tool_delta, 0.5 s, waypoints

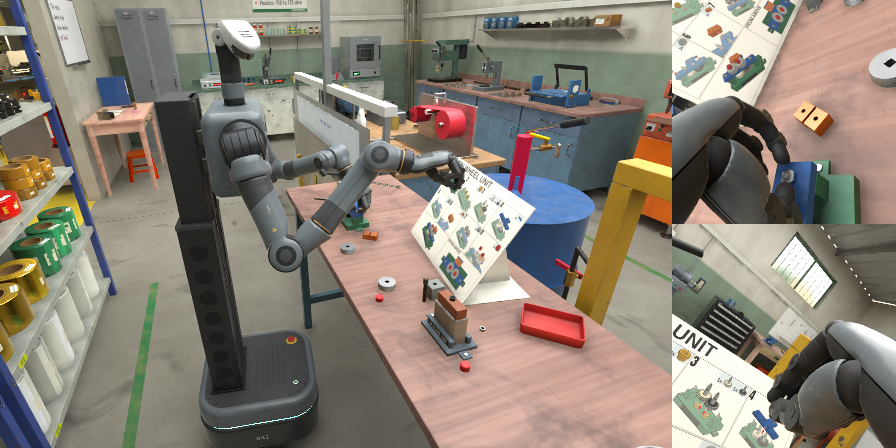R 301 368 967, 64 77 -3, 77 -64 -3, 0, tips 16 41 123, 24 52 125, 6 50 124, -13 41 61. L 64 602 1317, 0 100 0, -78 0 62, 7, tips 17 -29 108, 25 -63 109, 6 -44 75, -13 -40 67. Base. Camera 1485, -1 44 90, 100 3 0

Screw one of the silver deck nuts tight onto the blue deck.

R500500500500500500500t500503499i500498499m500499499r500500500 L501501500500500476501t500500500i500500500m500500500r500500500
